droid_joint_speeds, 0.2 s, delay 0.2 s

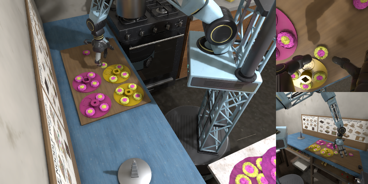R joints -4 50 -18 105 28 29 62, 693 -112 52, -1 -2 -100, -7 -100 2, 56, tips 0 -41 164, 30 125 157, 0 38 166, -30 123 158. Torso joints 586. Base. Camera 294 915 947, 11 -66 -75, -99 -15 -1

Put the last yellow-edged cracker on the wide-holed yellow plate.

[0.00, 0.11, 0.03, -0.02, 0.01, -0.12, -0.03, 0.63, 0.000, 0.000, 0.000, 0.000, 0.000, 0.000, 0.000, 0.000, 0.000, 0.000, 0.000, 0.000, 0.000, 0.000, 0.000, 0.00]
